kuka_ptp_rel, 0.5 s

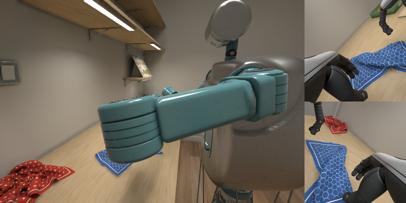R joints 33 39 -38 138 28 -90 52, 420 -140 893, 1 15 -99, 99 16 3, 44, tips 15 17 124, 21 76 125, 4 76 126. L joints 91 39 -99 132 38 -71 85, 423 59 902, -1 -11 -99, -94 34 -3, 43, tips 15 -18 124, 21 -76 125, 4 -76 125. Torso joints 270. Base. Camera 248 626 1220, 20 -96 -22, -98 -20 1

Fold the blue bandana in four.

R: PTP_REL {A1 0.49, A2 -3.00, A3 -2.06, A4 0.94, A5 -4.35, A6 -4.85, A7 3.81}
R: GRIP(44.0)
L: PTP_REL {A1 0.89, A2 6.72, A3 -0.38, A4 -0.83, A5 3.02, A6 8.04, A7 -9.23}
L: GRIP(43.0)
